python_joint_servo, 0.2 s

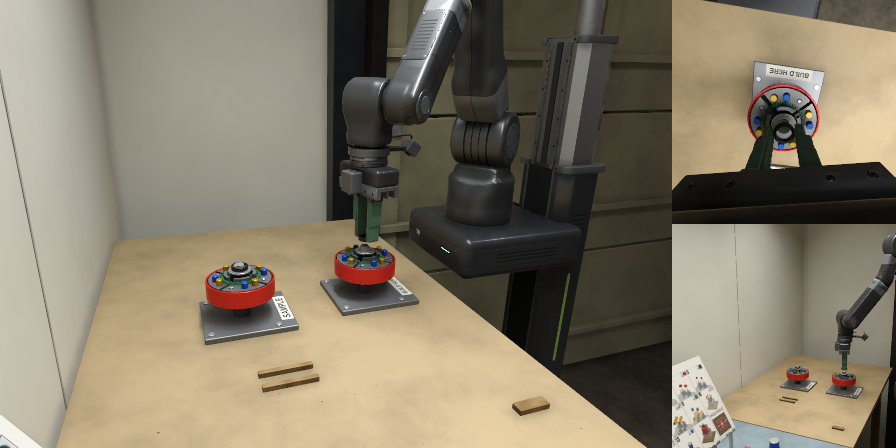R joints -34 29 111 0 40 21, 392 149 123, 0 0 -100, -24 97 0, 26. Torso joints 477. Base. Camera 690 882 395, -30 -90 -31, -95 31 1
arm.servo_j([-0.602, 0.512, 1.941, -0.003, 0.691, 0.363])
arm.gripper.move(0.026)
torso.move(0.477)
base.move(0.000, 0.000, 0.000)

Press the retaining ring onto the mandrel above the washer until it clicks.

arm.servo_j([-0.601, 0.513, 1.940, -0.002, 0.692, 0.361])
arm.gripper.move(0.000)
